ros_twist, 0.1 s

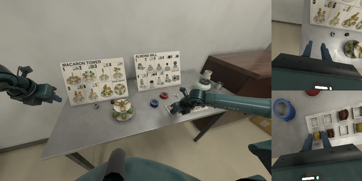R 436 -323 32, 38 4 -92, 10 -100 0, 30. L 477 317 195, 47 -1 -88, 0 -100 1, 30. Base. Camera 114 -14 504, 76 -13 -63, -17 -99 0

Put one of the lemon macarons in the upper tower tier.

right_twist: {linear: {x: 0.000, y: 0.000, z: 0.000}, angular: {x: 0.00, y: 0.00, z: 0.00}}
right_gripper: {position: 0.019}
left_twist: {linear: {x: 0.000, y: 0.000, z: 0.000}, angular: {x: 0.00, y: 0.00, z: 0.00}}
left_gripper: {position: 0.030}
cmd_vel: {linear: {x: 0.000, y: 0.000}, angular: {z: 0.00}}
